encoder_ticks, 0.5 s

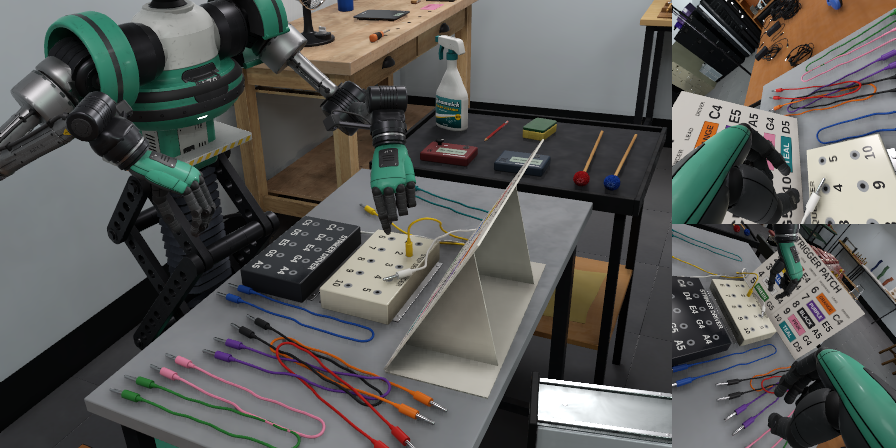R joints -12 62 29 130 85 -79 -15, 369 -299 1043, -1 0 -100, 74 67 0, 18, tips 15 30 124, 21 63 125, 4 63 125, -12 64 122, -27 66 109. L joints 48 15 -39 88 46 -77 -15, 547 1 960, 6 3 -100, -57 82 -1, 8, tips 15 -31 124, 15 -63 125, 7 -44 75, -9 -40 66, -21 -39 60. Torso joints 312. Base. Camera 1226 -907 1550, -59 67 -46, 77 63 -7
1908,2759,2373,3526,3019,1148,1877,18,15,30,124,21,63,125,4,63,125,-12,64,122,-27,66,109,2590,2219,1602,3054,2566,1175,1878,8,15,-31,124,15,-63,125,7,-44,75,-9,-40,66,-21,-39,60,312,0,0,2048

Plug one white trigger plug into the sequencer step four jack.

1907,2758,2374,3525,3019,1147,1876,18,15,30,124,21,63,125,4,63,125,-12,64,122,-27,66,109,2510,2247,1655,3049,2450,1224,2100,8,15,-30,124,15,-64,126,7,-44,75,-9,-40,66,-21,-39,60,312,0,0,2048
